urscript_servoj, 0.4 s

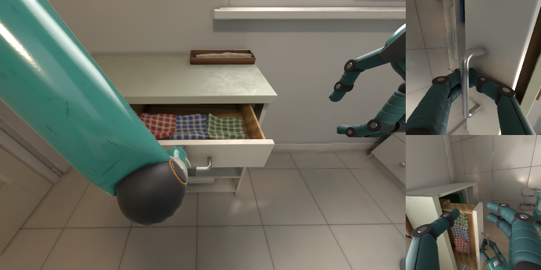R joints 71 77 -76 131 59 -71 -101, 407 -245 896, 36 -1 -93, -93 1 -36, 49, tips 0 -34 146, 12 33 147, -12 33 146. L joints 90 16 -130 102 -158 68 145, 429 55 710, 67 -1 -74, 74 -2 67, 0, tips 0 1 142, 12 -4 145, -12 -4 145. Torso joints 486. Base. Head 0 44. Camera 190 0 1046, 72 0 -69, 0 -100 0
servoj([1.2329, 1.3364, -1.3235, 2.2919, 1.0243, -1.2347, -1.7702]) # right
rq_move(155) # right
set_thumb([0.000, -0.034, 0.146]) # right
set_index([0.012, 0.033, 0.147]) # right
set_middle([-0.012, 0.033, 0.146]) # right
servoj([1.5650, 0.2759, -2.2774, 1.7733, -2.7533, 1.1915, 2.5325]) # left
rq_move(255) # left
set_thumb([0.000, 0.001, 0.142]) # left
set_index([0.012, -0.004, 0.145]) # left
set_middle([-0.012, -0.004, 0.145]) # left
set_torso([0.486])
set_base([0.000, 0.000, 0.0000])
set_head([0.0006, 0.7673])

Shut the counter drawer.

servoj([1.2338, 1.3379, -1.3226, 2.2930, 1.0248, -1.2347, -1.7703]) # right
rq_move(153) # right
set_middle([-0.012, 0.032, 0.146]) # right
servoj([1.5689, 0.2792, -2.2775, 1.6513, -2.7587, 1.1093, 2.4910]) # left
set_thumb([0.000, -0.011, 0.134]) # left
set_index([0.012, 0.008, 0.140]) # left
set_middle([-0.012, 0.008, 0.139]) # left
